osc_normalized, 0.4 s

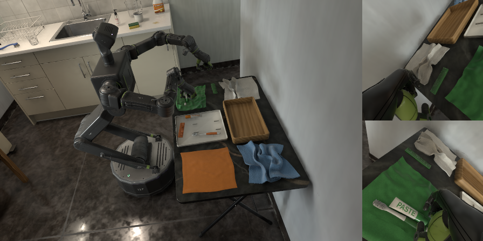R 442 5 17, -21 0 -98, 98 0 -21, 15, tips 17 26 107, 17 68 108, 7 43 74, -10 40 66, -21 39 60. L 574 173 114, 0 1 -100, -91 42 0, 23, tips 16 -21 106, 17 -73 108, 6 -43 74, -10 -40 66, -22 -39 60. Base. Camera 547 -1335 1029, -10 74 -66, 99 0 -15

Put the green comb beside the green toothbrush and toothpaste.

[0.000, -0.014, 0.170, 0.004, -0.014, 0.020, 0.68, 0.000, 0.000, 0.000, 0.000, 0.000, 0.000, 0.000, 0.000, 0.000, 0.000, 0.000, 0.000, 0.000, 0.000, 0.000, 0.007, -0.010, -0.007, 0.000, 0.002, 0.032, 0.53, 0.000, 0.000, 0.000, 0.000, 0.000, 0.000, 0.000, 0.000, 0.000, 0.000, 0.000, 0.000, 0.000, 0.000, 0.000, 0.000, 0.000, 0.000]
